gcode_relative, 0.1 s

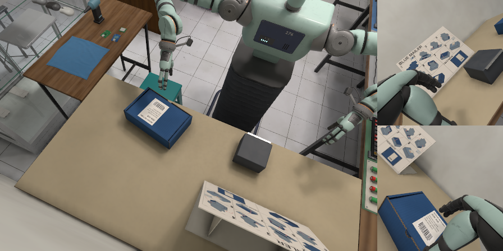R 499 -349 167, 19 14 -97, 97 10 20, 80, tips 13 -7 104, 18 86 105, 4 86 105. L 460 298 171, 20 -23 -95, -93 25 -26, 75, tips 13 5 105, 18 -83 105, 3 -83 105. Base. Camera 1036 -101 905, -46 -11 -88, -39 92 9

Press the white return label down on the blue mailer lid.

T1 G91 G1 X-11.8 Y16.3 Z1.5 A1.1 B-1.1 C3.1 S80.3
T2 G91 G1 X-0.3 Y0.2 Z0.1 A0.0 B0.0 C0.0 S74.5
